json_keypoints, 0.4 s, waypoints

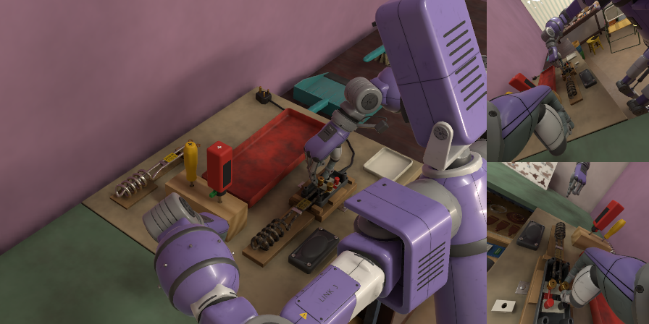R 435 -50 904, 0 0 -100, 18 98 0, 6, tips 14 34 124, 15 64 125, 6 45 63, -11 43 56. L 329 359 982, 0 0 -100, -36 93 0, 0, tips 21 -44 80, 17 -46 124, 6 -44 75, -10 -40 66. Base. Camera -335 856 1926, 58 -50 -64, -64 -77 2
{"right": {"points": [435.3, -49.4, 1023.9, 432.5, -62.3, 903.9, 437.0, -37.0, 903.9], "thumb": [13.6, 33.7, 123.6], "index": [15.4, 63.8, 125.3], "middle": [6.3, 44.9, 62.6], "ring": [-10.7, 42.7, 55.9]}, "left": {"points": [329.3, 358.9, 1101.9, 325.5, 368.5, 981.9, 332.8, 349.8, 981.9], "thumb": [20.9, -43.9, 80.5], "index": [17.4, -46.4, 124.0], "middle": [6.0, -43.7, 74.5], "ring": [-10.1, -40.2, 66.0]}, "base": [0.0, 0.0, 0.000]}

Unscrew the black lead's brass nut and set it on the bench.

{"right": {"points": [434.4, -49.4, 1023.9, 424.9, -60.9, 903.9, 442.5, -38.3, 903.8], "thumb": [14.6, 30.4, 123.6], "index": [15.4, 63.6, 125.2], "middle": [6.3, 44.9, 64.9], "ring": [-10.7, 40.7, 60.3]}, "left": {"points": [329.4, 358.8, 1101.8, 325.7, 368.3, 981.9, 333.0, 349.7, 981.8], "thumb": [21.0, -44.4, 79.8], "index": [16.8, -47.4, 124.7], "middle": [6.1, -43.5, 75.1], "ring": [-10.2, -40.4, 66.5]}}
